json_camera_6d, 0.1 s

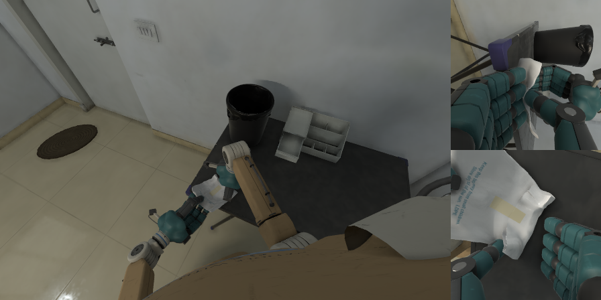R 25 152 853, -4 53 85, 24 -82 52, 61, tips 0 -46 180, 43 41 183, 14 41 183, -14 41 183, -43 41 183. L -109 213 806, 59 -51 63, 13 -70 -70, 0, tips 0 11 180, 43 -10 184, 14 -10 184, -14 -10 184, -43 -10 184. Camera 1552, 0 -59 -81
{"right": {"position": [0.025, 0.152, 0.853], "rotation": [-0.969, -0.227, 0.098, 0.244, -0.819, 0.518], "gripper": 0.061, "thumb": [0.000, -0.046, 0.180], "index": [0.043, 0.041, 0.183], "middle": [0.014, 0.041, 0.183], "ring": [-0.014, 0.041, 0.183], "little": [-0.043, 0.041, 0.183]}, "left": {"position": [-0.109, 0.213, 0.806], "rotation": [-0.797, -0.493, 0.349, 0.130, -0.704, -0.698], "gripper": 0.000, "thumb": [0.000, 0.011, 0.180], "index": [0.043, -0.010, 0.184], "middle": [0.014, -0.010, 0.184], "ring": [-0.014, -0.010, 0.184], "little": [-0.043, -0.010, 0.184]}}

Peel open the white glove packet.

{"right": {"position": [0.022, 0.152, 0.853], "rotation": [-0.972, -0.217, 0.091, 0.232, -0.821, 0.521], "gripper": 0.054, "thumb": [0.000, -0.040, 0.180], "index": [0.043, 0.039, 0.183], "middle": [0.014, 0.039, 0.183], "ring": [-0.014, 0.039, 0.183], "little": [-0.043, 0.039, 0.183]}, "left": {"position": [-0.109, 0.213, 0.805], "rotation": [-0.797, -0.493, 0.349, 0.129, -0.704, -0.698], "gripper": 0.000, "thumb": [0.000, -0.015, 0.165], "index": [0.043, 0.002, 0.178], "middle": [0.014, 0.002, 0.178], "ring": [-0.014, 0.002, 0.178], "little": [-0.043, 0.002, 0.178]}}
